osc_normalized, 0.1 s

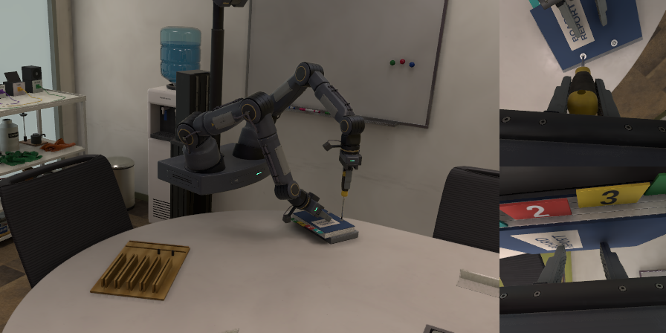R 528 29 63, 25 77 -58, -95 30 0, 46. L 584 73 196, 0 1 -100, -69 73 0, 31. Base. Camera 1500 -1588 836, -61 73 -30, 76 65 5

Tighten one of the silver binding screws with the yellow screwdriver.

[0.000, 0.000, 0.000, 0.000, 0.000, 0.000, 0.16, -0.005, -0.003, -0.001, 0.004, 0.001, -0.356, 1.00, 0.000, 0.000, 0.000]
